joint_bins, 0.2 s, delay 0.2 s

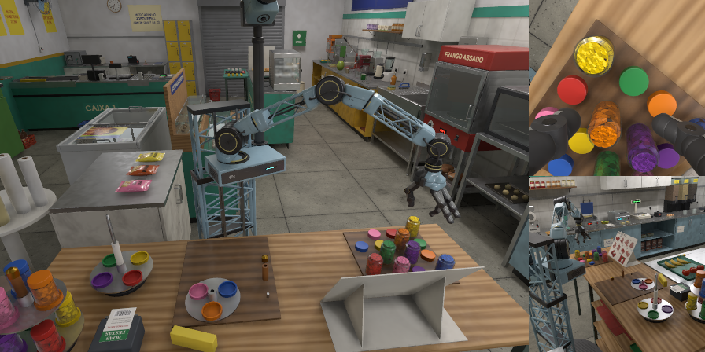R joints -49 57 -13 61 12 64 25, 699 584 190, -1 -1 -100, 98 19 -1, 66, tips 0 -46 176, 30 124 157, 0 44 179, -30 125 157. Torso joints 650. Base. Camera 1375 -521 899, -79 42 -45, 47 88 0

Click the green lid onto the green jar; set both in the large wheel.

131 136 130 121 128 127 124 112 128 128 128 128 128 128 128 128 128 128 128 128 128 128 128 128
